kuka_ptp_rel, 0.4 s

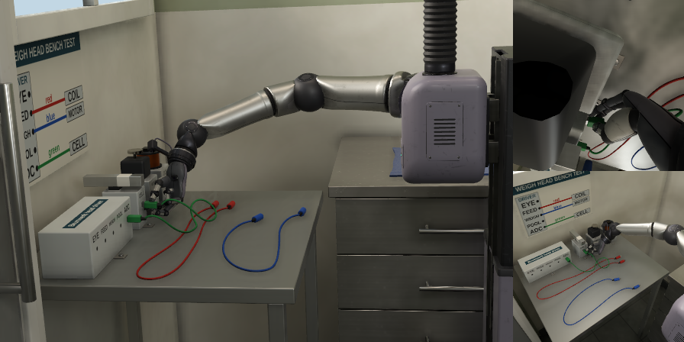R joints 93 24 66 55 -31 -46 129, 667 1 932, 47 87 -14, -23 -3 -97, 3, tips 4 36 100, 21 50 107, 5 55 105, -9 36 47. Torso joints 752. Base. Camera 151 1747 1418, 15 -96 -23, -99 -15 -5

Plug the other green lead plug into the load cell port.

PTP_REL {A1 1.77, A2 2.70, A3 -1.84, A4 6.31, A5 -0.43, A6 2.40, A7 2.42}
GRIP(0.0)
SET_base({forward 0.4, left 0.0, turn_left 0.00})
